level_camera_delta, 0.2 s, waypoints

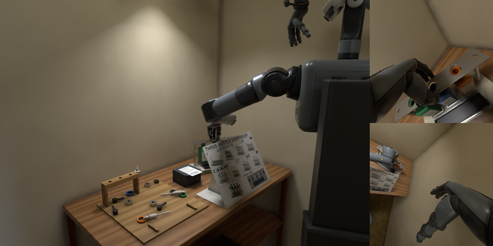R 540 -108 1252, 36 92 -18, -11 23 97, 96, tips 17 -13 122, 29 106 123, 6 107 125, -18 107 121. L 188 465 1550, 1 100 1, 34 0 -94, 43, tips 16 -18 124, 26 -77 125, 6 -78 125, -14 -43 56. Base. Camera 653, 0 23 97, 100 1 0

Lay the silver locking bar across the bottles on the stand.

R500500499t500500500i500500500m500500500r500500500 L500499500500499500485t501484497i500508499m499508498r500500500 B500500500
